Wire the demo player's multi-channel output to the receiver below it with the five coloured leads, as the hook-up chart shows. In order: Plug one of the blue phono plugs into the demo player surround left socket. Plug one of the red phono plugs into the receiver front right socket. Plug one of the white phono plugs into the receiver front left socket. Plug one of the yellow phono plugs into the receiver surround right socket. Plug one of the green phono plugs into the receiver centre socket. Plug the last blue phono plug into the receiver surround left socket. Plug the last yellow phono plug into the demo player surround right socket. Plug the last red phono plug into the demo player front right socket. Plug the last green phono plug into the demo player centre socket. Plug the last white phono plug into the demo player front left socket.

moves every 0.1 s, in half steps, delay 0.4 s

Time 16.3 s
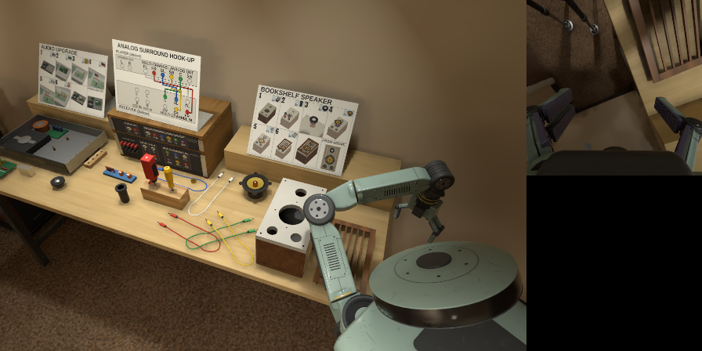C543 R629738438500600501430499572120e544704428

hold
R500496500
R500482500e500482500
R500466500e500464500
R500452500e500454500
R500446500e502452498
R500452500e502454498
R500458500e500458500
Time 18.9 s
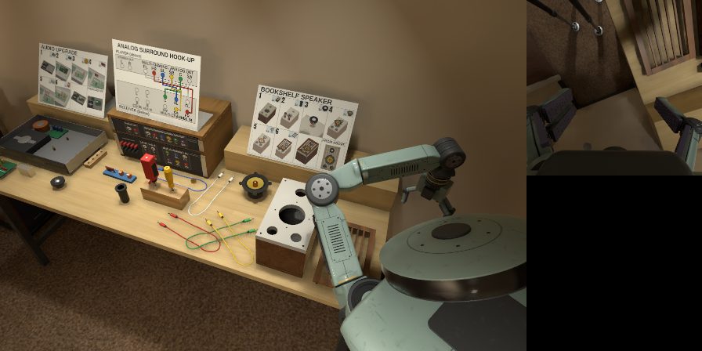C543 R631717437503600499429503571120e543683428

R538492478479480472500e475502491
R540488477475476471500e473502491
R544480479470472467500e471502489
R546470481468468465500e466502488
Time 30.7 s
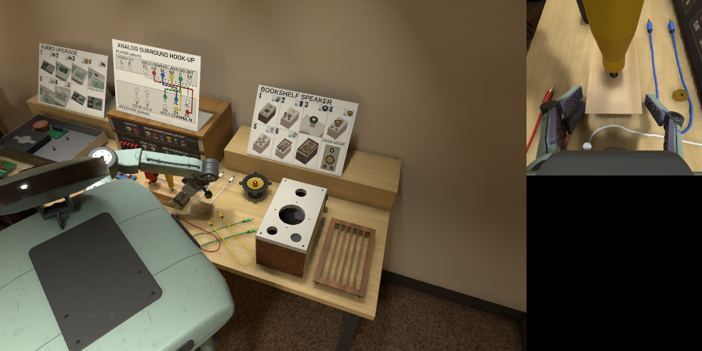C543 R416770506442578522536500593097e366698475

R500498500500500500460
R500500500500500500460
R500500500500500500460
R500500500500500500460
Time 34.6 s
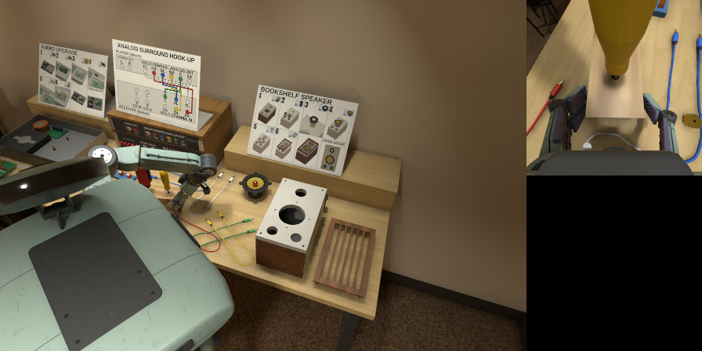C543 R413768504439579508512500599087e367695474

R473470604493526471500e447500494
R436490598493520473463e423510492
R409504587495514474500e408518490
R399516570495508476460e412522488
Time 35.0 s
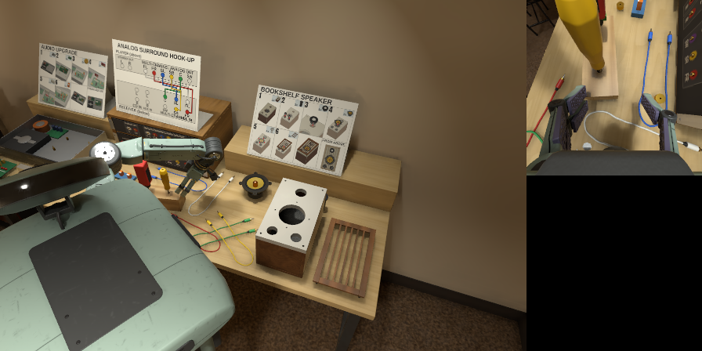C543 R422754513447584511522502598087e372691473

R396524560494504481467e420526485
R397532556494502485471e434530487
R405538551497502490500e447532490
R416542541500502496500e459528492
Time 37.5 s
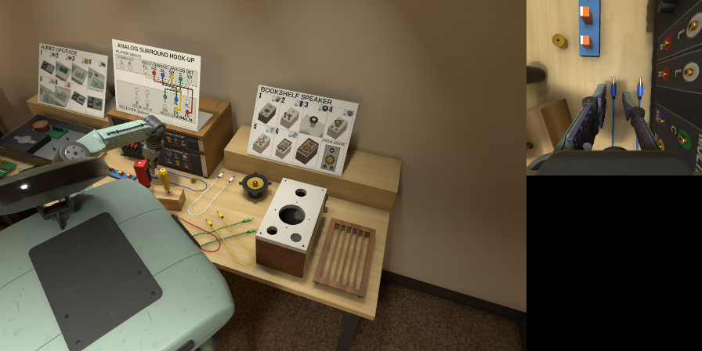C543 R379764546476597509537500593026e349684465

R498542500e477546513
R500536500e485536510
R502528500e491526505
R500516500e494516503
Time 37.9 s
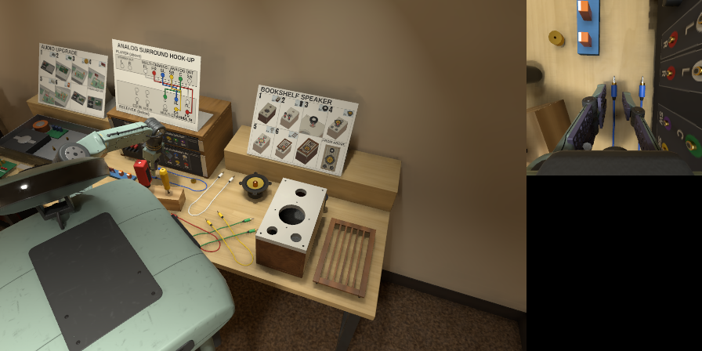C543 R379768546476597509537500593026e348687465

hold
hold
R500506500500500500474
hold
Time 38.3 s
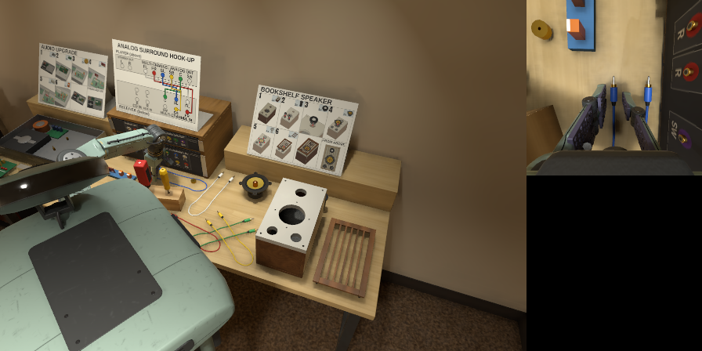C543 R379775546476597509537500593026e344695467

R500504500e492512501
hold
hold
hold
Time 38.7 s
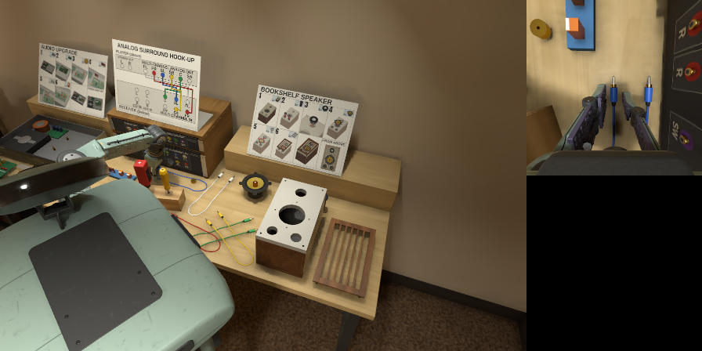C543 R379775546476597509537500593025e344695468

hold
hold
R504480500e496498496
R508452497e493496495
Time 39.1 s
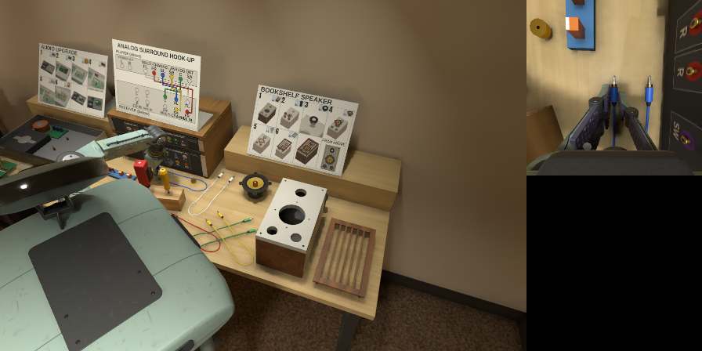C543 R379776546476597509537500593012e343697468

R513424494e495492494
R523404489500502500500e502486496
R536396484
R552392478498504502500e524474499
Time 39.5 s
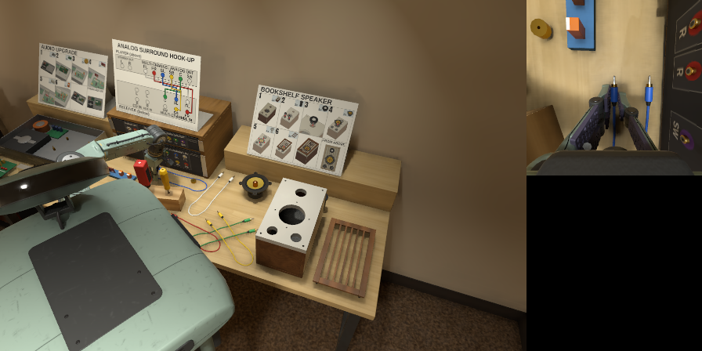C543 R379774546476597510537500593011e343697468

R565390473498506502500e535472504
R571392468498508500500e540462500
R569386468502510498500e537450490
R565382469508516495500e526452483
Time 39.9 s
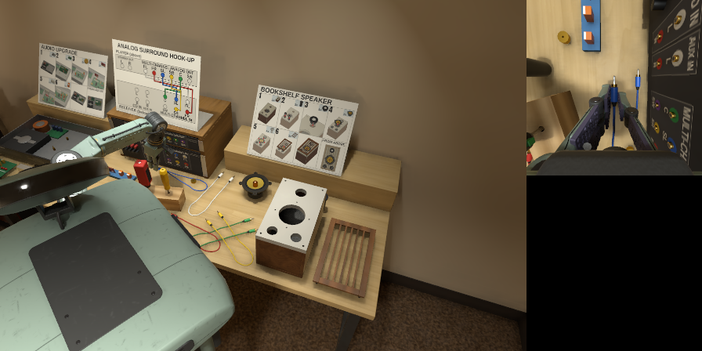C543 R384756544477597510538499592011e343693466

R548380477519522490500e496468480
R532370482529532487500e470488481
R505364491537538490500e451488471
R486366502542542493500e447494472
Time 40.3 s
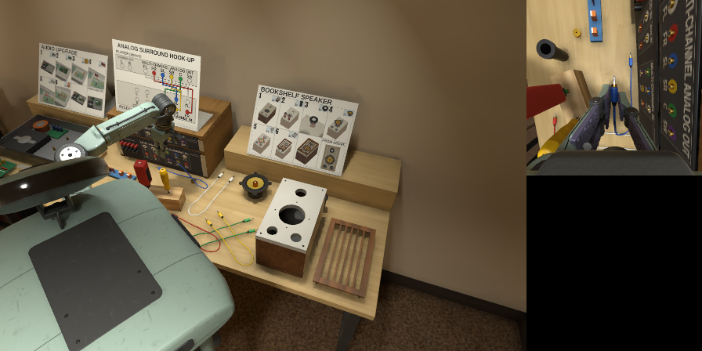C543 R398732538477597512544499590011e350685466

R471364511546542499500e442496468
R464368516548538501500e447510478
R462370516549536503500e451510475
R462366516551534502500e456516481
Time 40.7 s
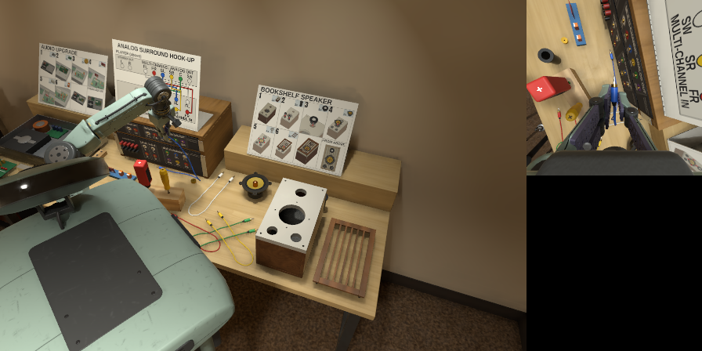C543 R405705534489594534561480577011e346680461

R459364515553530504500e462518486
R457366515553528504500e467520490
R449368516553524508500e473526497
R441372513551522510500
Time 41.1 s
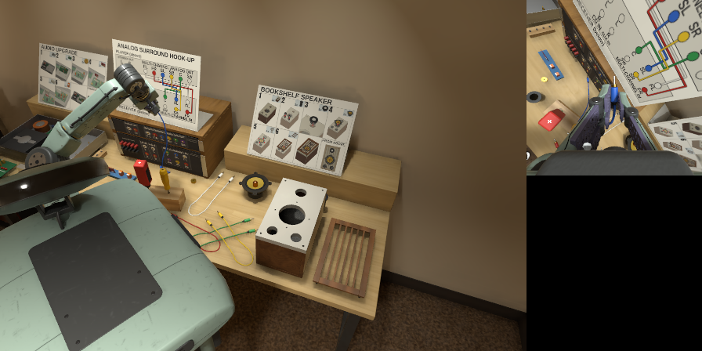C543 R399677536503577564579459546011e335681455

R433386509548516515500
R422398505545512521500
R415418499537506524500
R411430496531504527500
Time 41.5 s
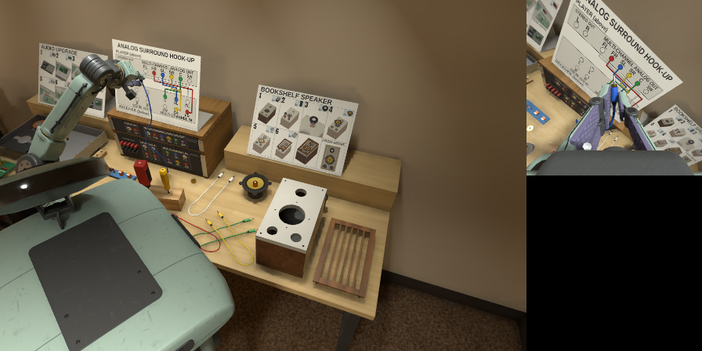C543 R390648538516549585587452511011e329685453

R407438492527500529500e466502466
R406448488525498529500e466500464
R400456485522494532500
R396466483518492536500
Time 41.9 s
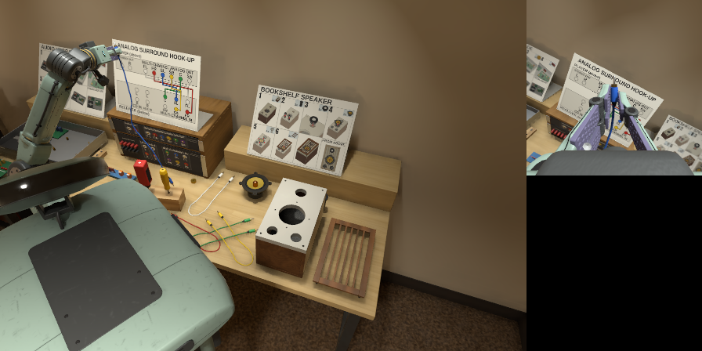C543 R375627539520525595593466490011e323686449

R393480482512490539500
R399494479506488540500
R411506482502486536500e471502459
R418512483500486534500e473502459
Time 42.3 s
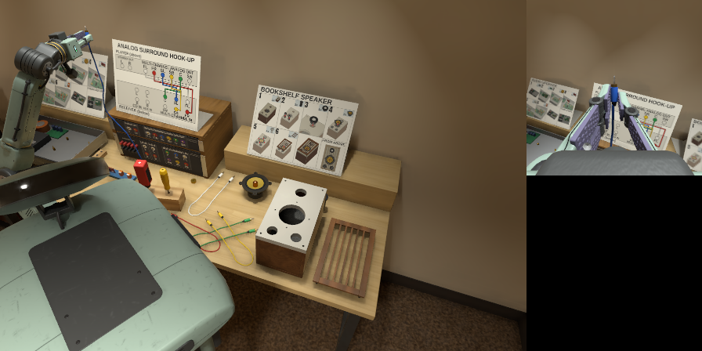C543 R355615536515511598598489486011e316687441

R428512484499488530500
R432512483497488528500
R436512485497488527500
R442510486499488524500
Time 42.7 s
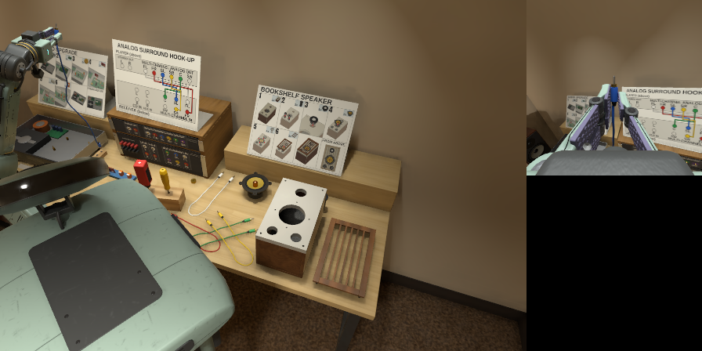C543 R333613531504508600598518494011e309688433

R463506492500492516500
R488502497
hold
hold
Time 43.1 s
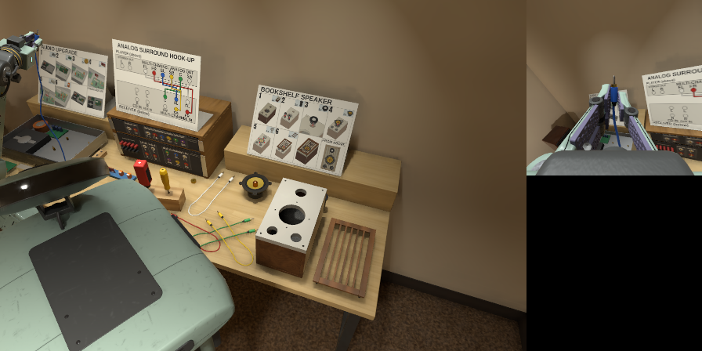C543 R319616528494510599592539502011e305689427

hold
R500500500
hold
hold
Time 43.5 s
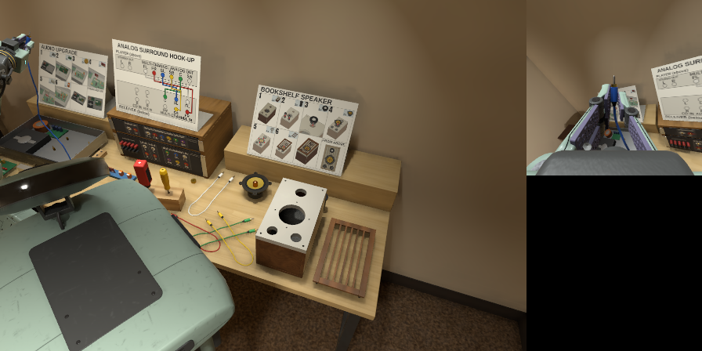C543 R314616527490509599589545505011e304690425

hold
hold
hold
hold
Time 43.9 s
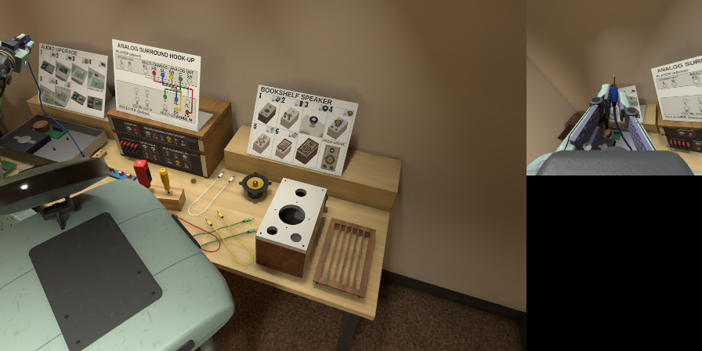C543 R314616527490509599589545505011e304689425

hold
R500530500490500499500
R500558500480500498500
R500568502476500499500e493506491
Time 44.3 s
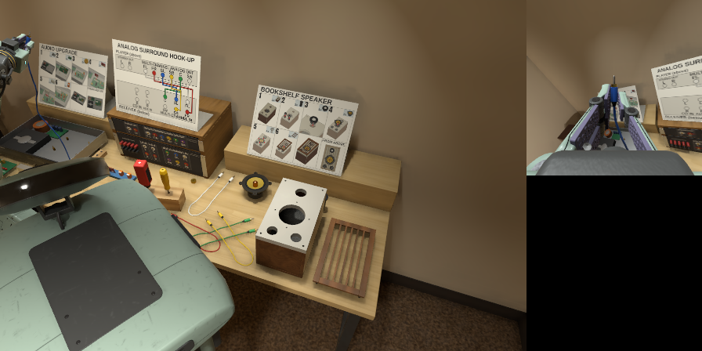C543 R314616527490509599589545505011e304689425

R504562502476500499500e495502491
R515556504478498502500e500496498
R523562511476496505500e504494504
R534570516474494505500
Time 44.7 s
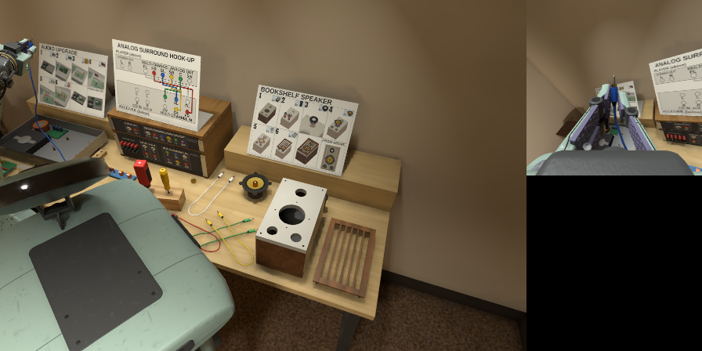C543 R314622527490516598589545502011e303691424

R540576518470494503500
R544582519470496501500
R549590523468500498500
R553592524469500495500e518500532
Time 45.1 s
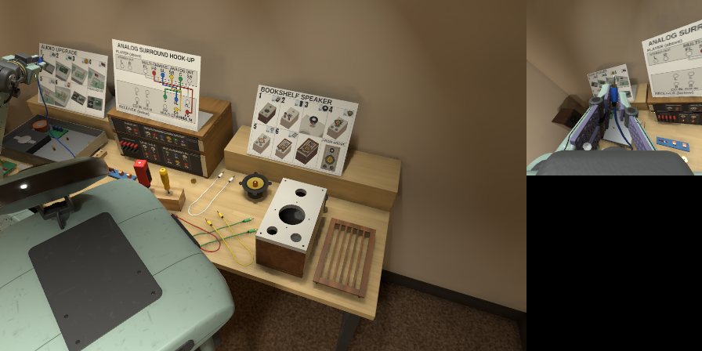C543 R317635528488532594589545496011e303690424

R561590525469500493500e522498536
R574586528469500495500e531496545
R582580529470500497500e540494554
R586578531472500497500e544494555
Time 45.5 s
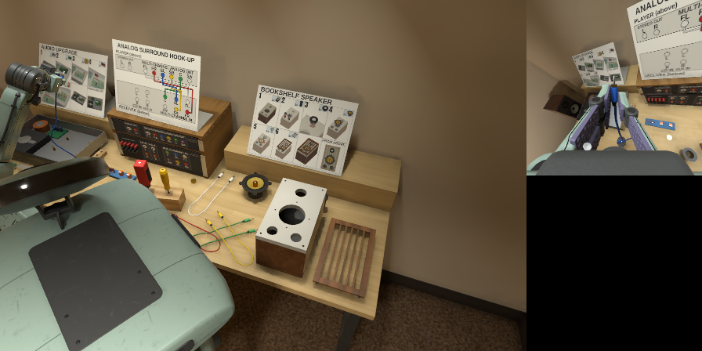C543 R326653532485551585589544489011e306690429

R590576528473502493500
R589576526475504489500
R593580524474504485500
R591584518472504481500
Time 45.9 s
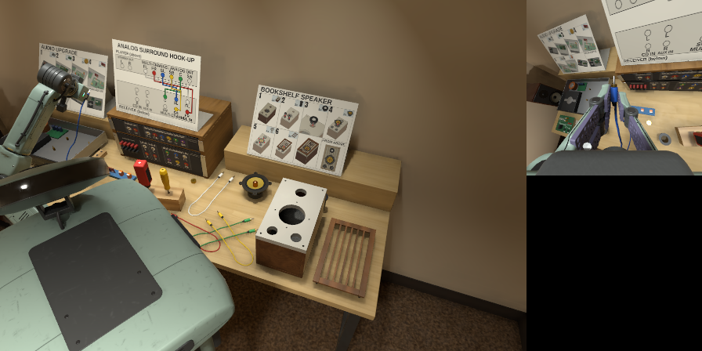C543 R341671539487569571590538480011e312689438

R587582508470504481500e541528548
R582588497466504484500e539530542
R575590486466504488500e532528535
R560596479469504489500e517526522
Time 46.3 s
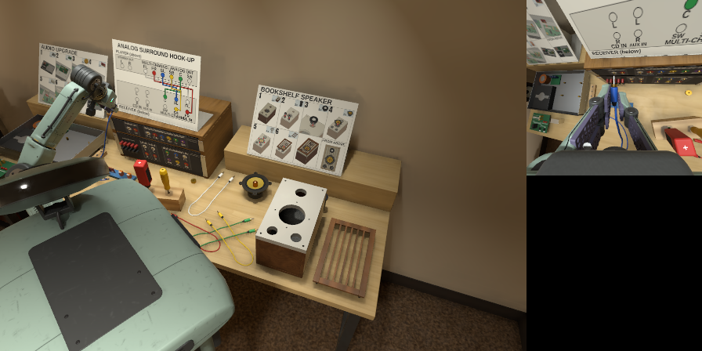C543 R360688545494582557592526472011e321692451

R546596479473504493500e506526513
R530586497483502496500e503532512
R522574516e506534513
R515554530
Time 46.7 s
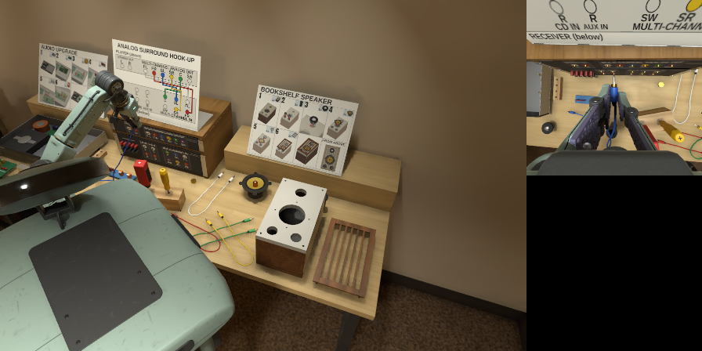C543 R377706545506593536594508466011e329698460

R514536533
R508518521
hold
R500498500
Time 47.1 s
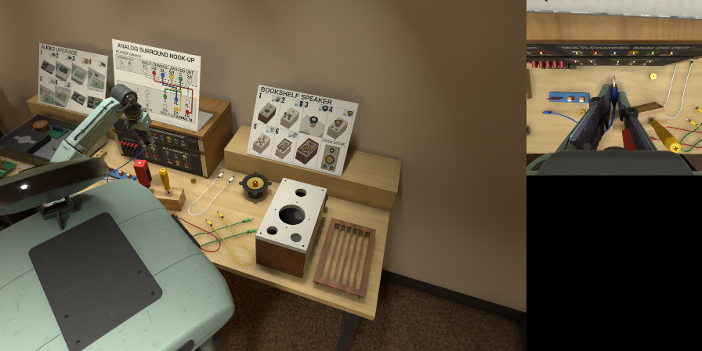C543 R385725544509597524593500464011e331704463

hold
hold
hold
R500500500
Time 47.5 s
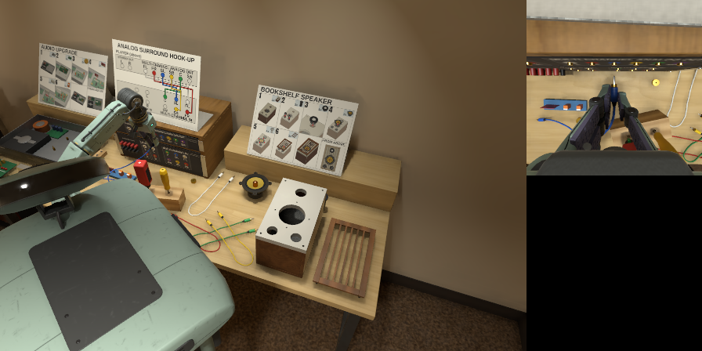C543 R386730548509597524593500464011e333706465

hold
hold
hold
hold
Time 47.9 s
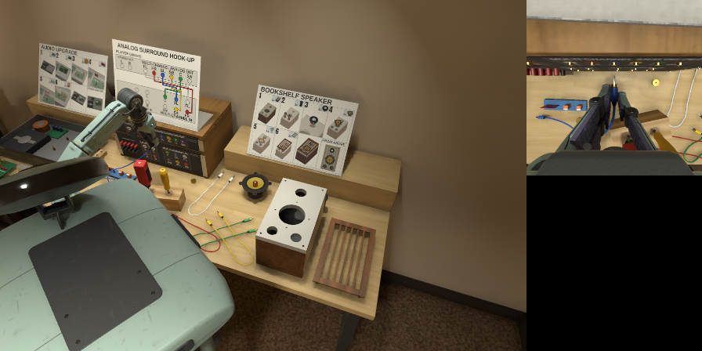C543 R386730548509597524593500464011e333706465

hold
hold
hold
hold
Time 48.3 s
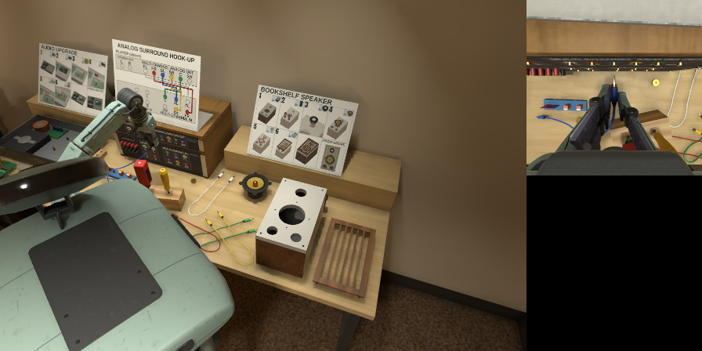C543 R386730548509597524593500464011e333706465

hold
hold
hold
hold
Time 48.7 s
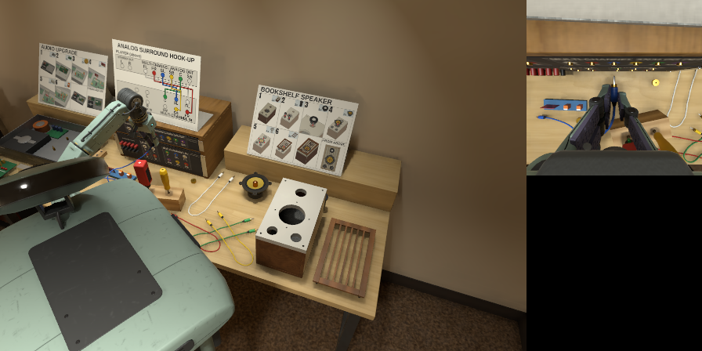C543 R386730548509597524593500464011e333706465

hold
hold
R503500512
R506502521
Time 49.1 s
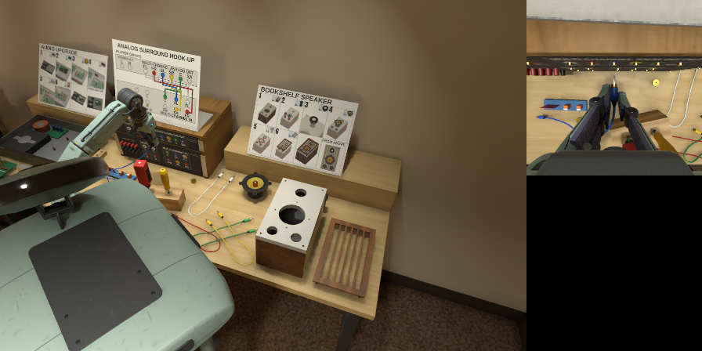C543 R386730548509597524593500464011e333706465

R508502519
R506500513
R505498511
R505500511
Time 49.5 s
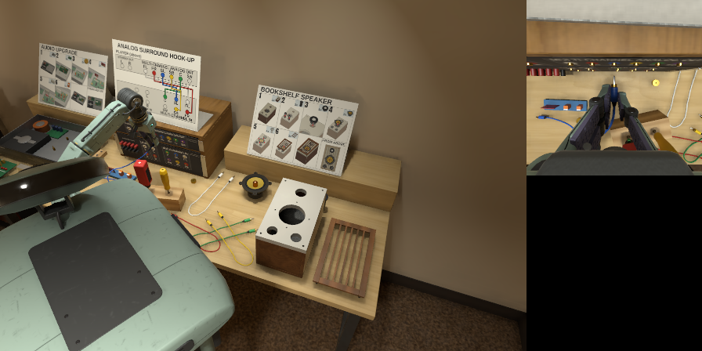C543 R387730549509597524593500464011e334706466

R503500508
hold
hold
R503500510
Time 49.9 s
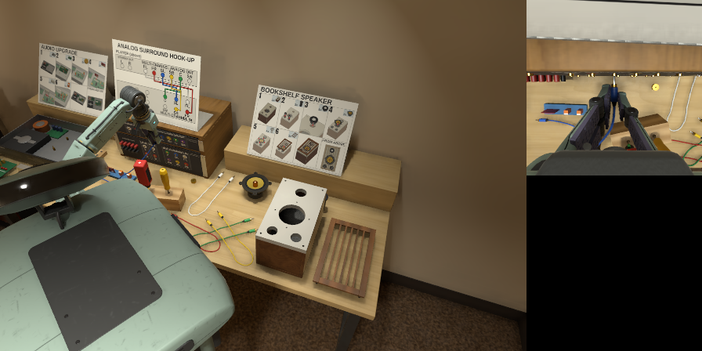C543 R388730553509597524593500464011e338706468

R506500515
R508502519
R508502519
R508502517
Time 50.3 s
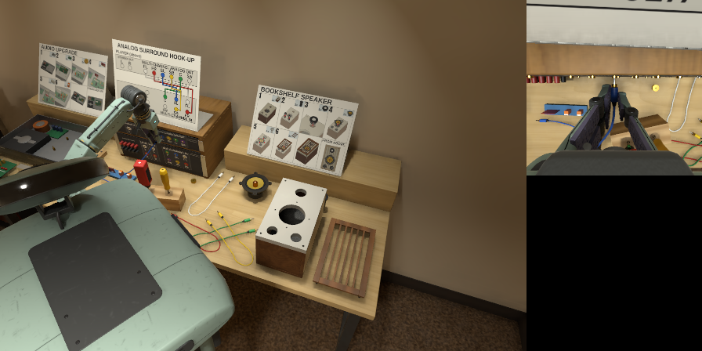C543 R388730553509597524593500464011e338706468

hold
hold
R500500504
R498500498
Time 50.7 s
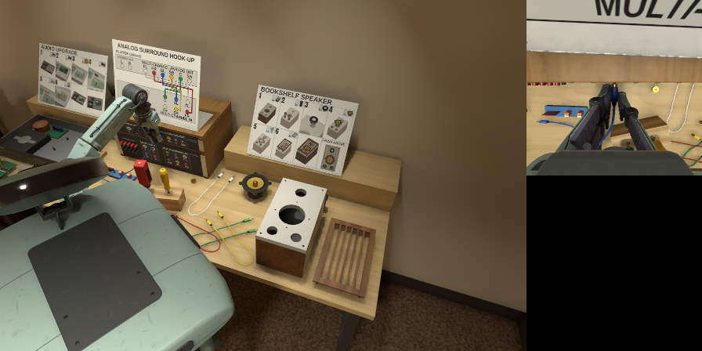C543 R389730556509597523593500464011e342705470

hold
R500500498
hold
hold
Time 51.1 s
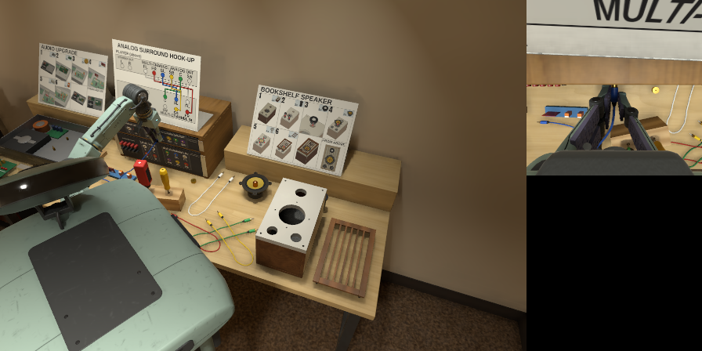C543 R389730556509597523593500464011e342705470

R500500500500500500511
hold
hold
R500500502
hold
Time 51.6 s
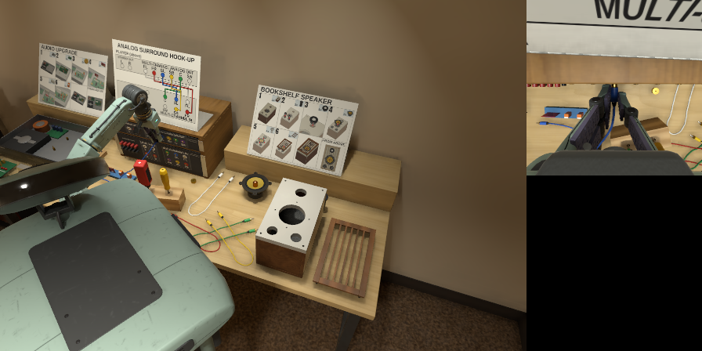C543 R389730556509596525593500464011e340706469

hold
hold
hold
R497478488
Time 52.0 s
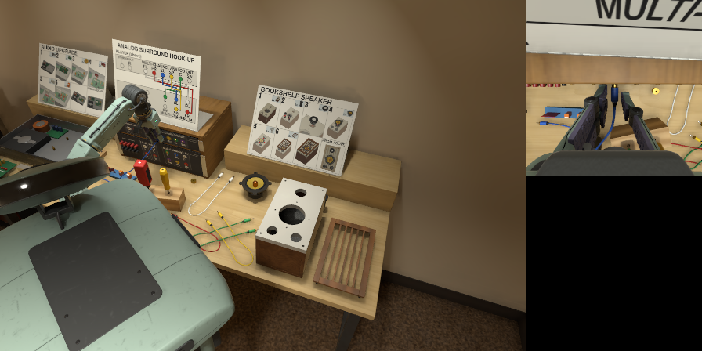C543 R389730556509597524593500464022e340706469

R491450477502498500500e489472487
R489418471506492497500e486458481
R492404465509480495500e483452478
R513416436515460490500e460462464
R532444408518440484504e443478456
R546472386518432478500e441490456
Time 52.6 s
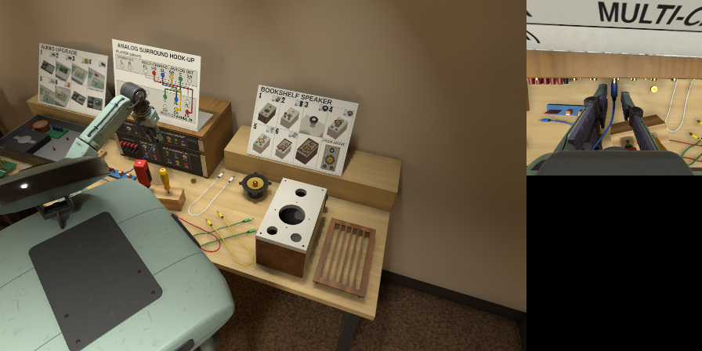C543 R388725553509596525593500465022e339703468

R549490380515434474500e454492463
R551500378507436475500e473486473
R549502380499438476500e494476485
R551504380491438477500e511466493
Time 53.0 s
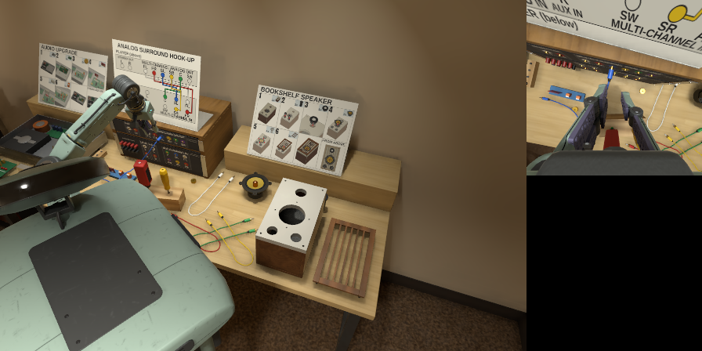C543 R391708541507592537599496491023e332696461

R551512378486438479500e522462498
R544544390480440486500
R535578414479448494500
R524608441478460500500
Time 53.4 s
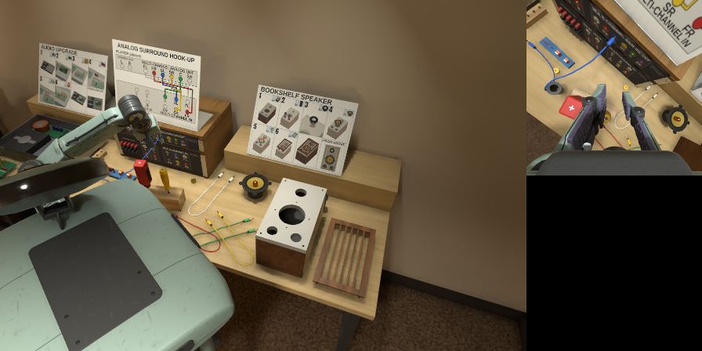C543 R401707515502588547591479536026e325692454

R514626462478472504500
R508630481481482506500e515536528
R503630490483486508500e513538527
R501626494483488510500e517544530
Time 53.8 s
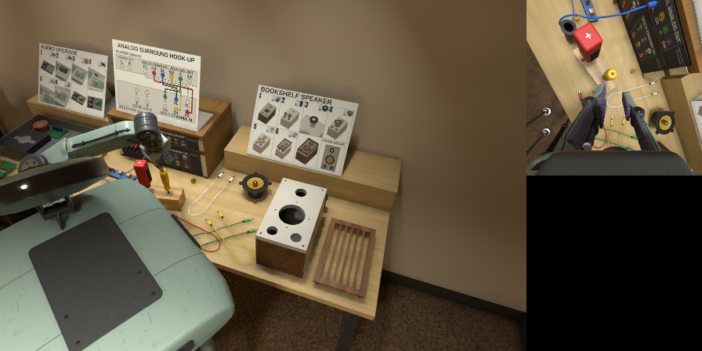C543 R411715493493592537565476572026e330687455

R500616498485490508500e517548528
R500592498489494505500e517540522
R500562498492496505500
R500532500
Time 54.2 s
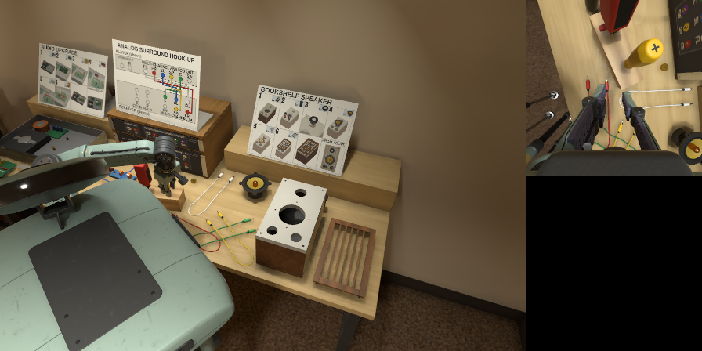C543 R413743488484596523553489584026e334693461

R500512500
hold
hold
hold
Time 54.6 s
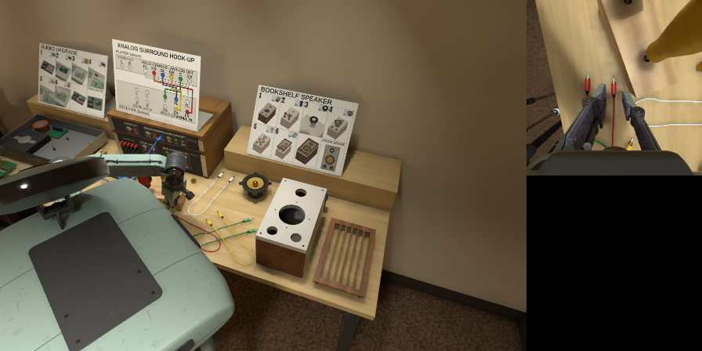C543 R413763487477597513548500588026e337701466

hold
R498518500
R494536499
R494544497
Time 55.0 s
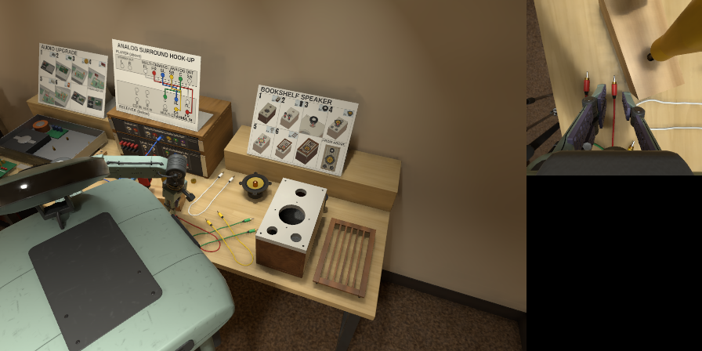C543 R413764487477597513548500588026e337702466

R496540498
R500534498
R500528500
R500516500
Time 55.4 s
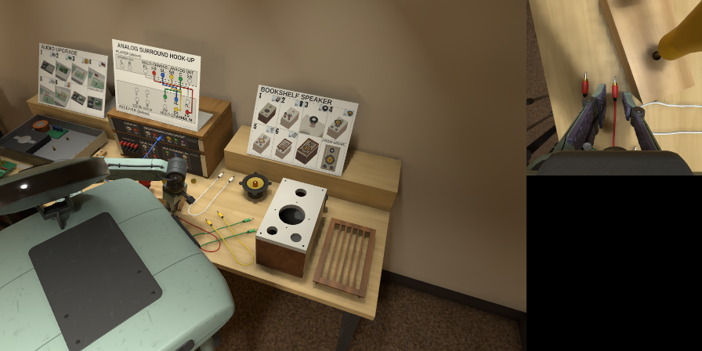C543 R412769487477597513548500588026e336704467

hold
hold
R500504500500500500474
hold
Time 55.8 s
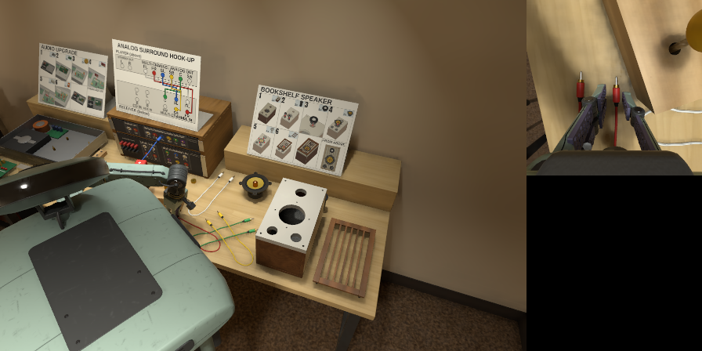C543 R411775487477597513548500588026e336708468

hold
hold
hold
hold
hold
